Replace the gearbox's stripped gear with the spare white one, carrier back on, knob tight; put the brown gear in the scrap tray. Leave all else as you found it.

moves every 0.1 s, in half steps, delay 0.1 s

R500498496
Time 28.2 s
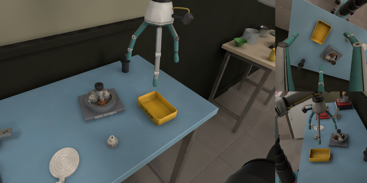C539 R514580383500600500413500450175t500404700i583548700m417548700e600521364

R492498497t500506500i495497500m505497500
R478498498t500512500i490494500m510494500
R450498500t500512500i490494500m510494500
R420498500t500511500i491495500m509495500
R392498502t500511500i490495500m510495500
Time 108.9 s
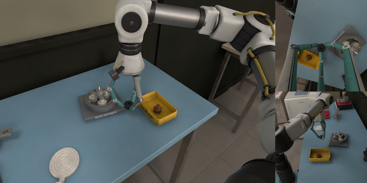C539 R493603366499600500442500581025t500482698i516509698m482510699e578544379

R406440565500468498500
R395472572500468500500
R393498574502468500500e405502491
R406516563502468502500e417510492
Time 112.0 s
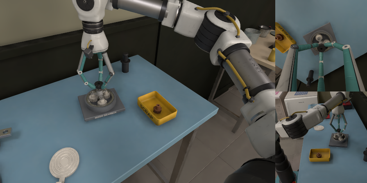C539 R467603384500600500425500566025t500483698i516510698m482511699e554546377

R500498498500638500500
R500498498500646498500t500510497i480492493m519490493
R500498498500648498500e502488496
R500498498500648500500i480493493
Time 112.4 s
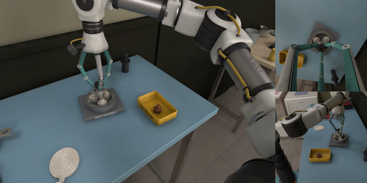C539 R466603384500600500483500599025t500483698i517510699m483511699e554544377

R502498498500648500500
R502498498500648500500
R504498498500648500500e502484496
R504498496500648500500
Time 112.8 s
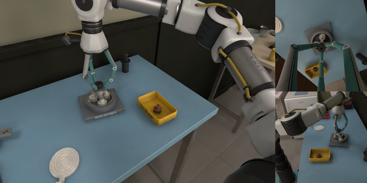C539 R466603385500600500561500579025t500483698i517510699m483511698e555542376

R504498496500648500500
R502498496500648500500
R502498496500648498500m516490494e499480492
R502498494500648498500
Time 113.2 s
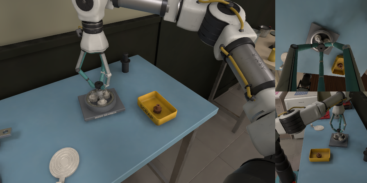C539 R466603385499600500600500508025t500482698i517510699m484511698e555539375

R502498494500648500500
R502498494500648500500
R502498494500648500500
R500498494498648500500
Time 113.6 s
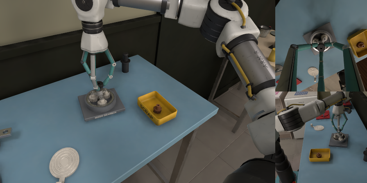C539 R467603385500600500566500425025t500481698i516509698m483510698e555536374

R500498494498648500500e497478490
R500498494500648500500
R498496494500648500500
R498498494500648500500
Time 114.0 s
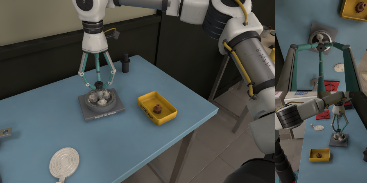C539 R467603385500600500489500401025t500481698i516510698m482510699e555532372

R498496494500648500500
R498496494500648500500
R498496496500648500500
R498498496500644500500
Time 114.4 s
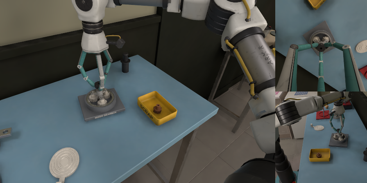C539 R467603385500600500426500433025t500481698i516510698m482510699e555528370

R498496496500628500500
R498496496500602500500
R498496496500566500500
hold
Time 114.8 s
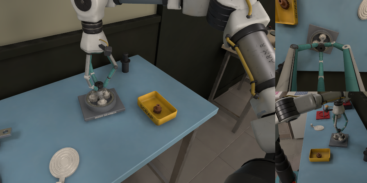C539 R467603385500600500400500499025t500481698i516510698m482510699e554526369

hold
hold
Rt500513496i482492494m518492494
hold
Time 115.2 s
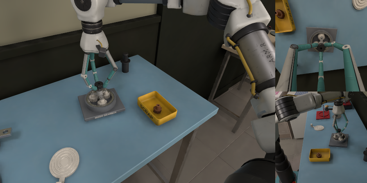C539 R467603385500600500400500505025t500482698i516510698m482510699e554525369

R498496498500502502500t500506498i491496497m509496497
R498496498500504502500t500499500i499500500m500499500
Ri500501500m499500500
R500498496500500500500t500499500i501502500m499501500e500496498
R500498496500484500500t500499500i501502500m498501500
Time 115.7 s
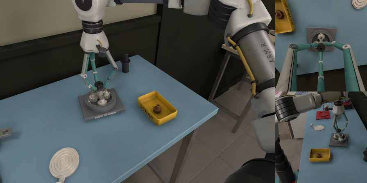C539 R467603385500600500400500506030t500479699i518511699m480511699e555525369

R500498496500460500500t500498500i502502500m498502500
R498498496502428500500
R500498498502394500500
R500498498502372500500t500498500i501500500
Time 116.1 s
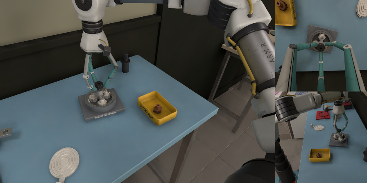C539 R466603385500600500406500465034t500477699i520512699m479512699e555526369

R500498498500358498500i502501500
R500498498500354500500t500498500m499501500
R500498496500352498500
R500498496500352500500t500499501
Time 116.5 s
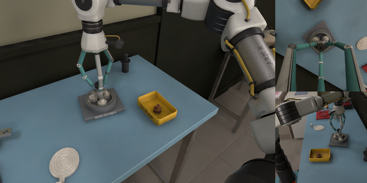C539 R466603385500600500452499412038t500475699i522513699m478513699e555531372

R500498496502352500500i501500501e501522510
R500498496502352500500
R500498496502352500500
R500498496500352500500
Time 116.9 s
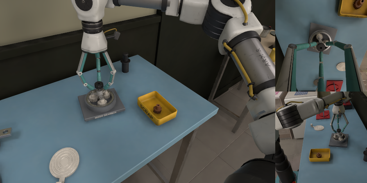C539 R467603385500600500542500409039t500474700i523513700m478513699e555534373

R498498498500352500500
R500498498500352500500e499520508
R498498496500352500500
R500498496500352500500
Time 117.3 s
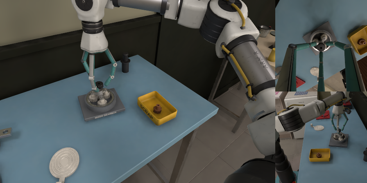C539 R467603385500600500595500470039t500474700i523513700m478513699e555538375

R500498496500352500500
R500498498500352500500
R500498498500352500500
R500498496502352500500e500512504
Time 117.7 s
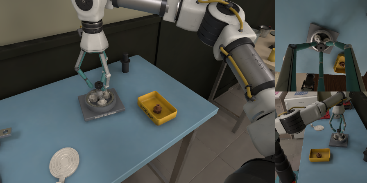C539 R467603385500600500586500550039t500474700i523513700m478513699e554541376

R498498496500352500500
R498496496500352500500
R498498496500352500500
R500498496500352500500
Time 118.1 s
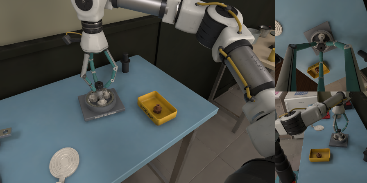C539 R466603385500600500531500595039t500474700i523513700m478513699e554543376

R500498498500352500500
R500498496500352500500
R500498496500352500500e502514504
R500498498500364500500
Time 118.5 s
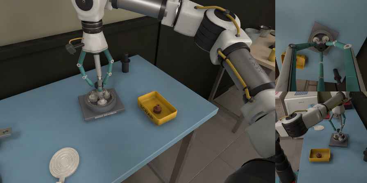C539 R467603385500600500451500587039t500474700i523513700m478513699e554546377

R500496498500384500500
R500496496500414500500t500506500i495497500m504498501
R498498496500446500500
R498500496500488500500t500505500i495497500m504497500
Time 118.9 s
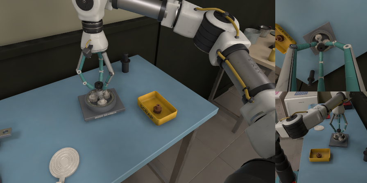C539 R467603385500600500413500548031t500479700i519511700m480512700e554547377

R498498496500528500500t500503499i496498499m504497499
R500498496500570500500t500509497i490494496m511494496
R500498498500606500500t500514496i484491494m517490494e504488498
R500498498500630500500t500513496
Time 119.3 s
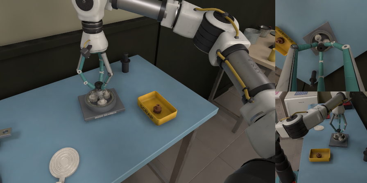C539 R466603385500600500436500577026t500481699i517509699m483511699e554546377

R500498498500642500500t500513496i483492494m516489494
R500498498500646500500t500512496i484493494
R500498498500648500500m515490494
R500498496500648500500t500511497i484494495
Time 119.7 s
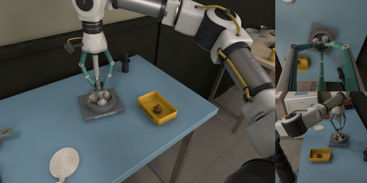C539 R466603385500600500502500600025t500482699i517509699m483511699e554544377

R500496496500648500500t500512496i483493494m516489494
R500496496500648500500e502486496
R502496496500648498500
R502498496500648500500t500513496i482493494m517488493
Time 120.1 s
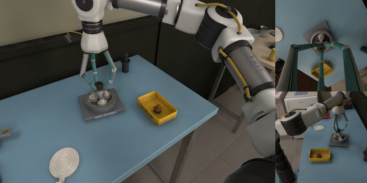C539 R466603385500600500575500566025t500482699i517509699m483511699e555542376

R502498496500648500500i481493493e500480494
R502496496500648500500i480493493
R502496494500648500500m518488493
R500498494500648500500t500514495
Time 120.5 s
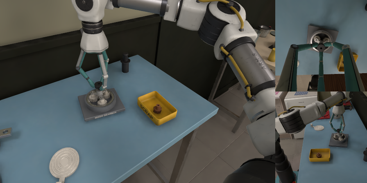C539 R466603385500600500599500489025t500482699i517509699m482510699e555539375

R500498494500648500500
R500498494500648500500
R500496494500648500500
R500496494500648500500e499480492
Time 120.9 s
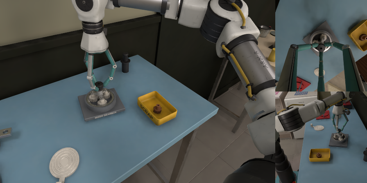C539 R467603385500600500550500413025t500482698i517509699m482510699e555536374

R500496494500648500500
R498496494500648500500
R498496494500648500500
R498496494500648500500e497476488
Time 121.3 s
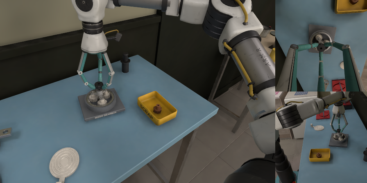C539 R467604385500600500470500405025t500482698i516509699m482510699e555533373

R498496494500648500500
R498496494500648500500
R498498496500648500500t500514496i480494493m519490493
R498496496500638500500
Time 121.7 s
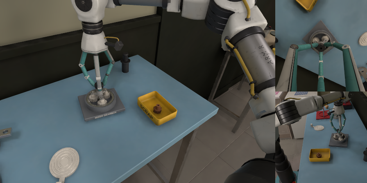C539 R467604385500600500414500449025t500482698i516509699m482510699e555528370

R498496496500620500500
R498496496500588500500
hold
R498496498
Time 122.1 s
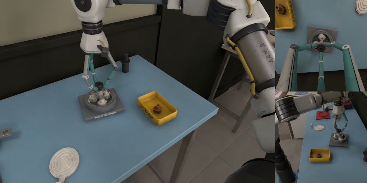C539 R467604385500600500400500502025t500482698i515509699m482511699e554526369

hold
hold
hold
R498496498500504500500t500507498i491496497m510494497
R498496498500506500500t500501500i500500501m500500501
